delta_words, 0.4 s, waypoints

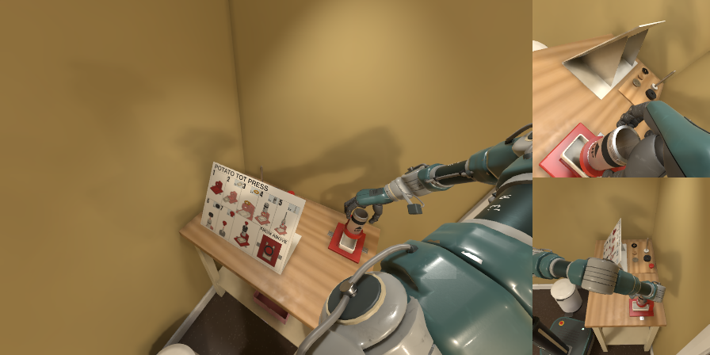R 342 547 426, 0 100 -2, -92 1 39, 60, tips 15 9 124, 23 84 125, 6 84 125, -10 40 66, -22 40 59. Base. Camera 714, 0 64 77, 100 0 0

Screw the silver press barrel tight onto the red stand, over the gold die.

R up 1 tipaway 0 close 7t500505500i500496500m500496500r500500500l500500500
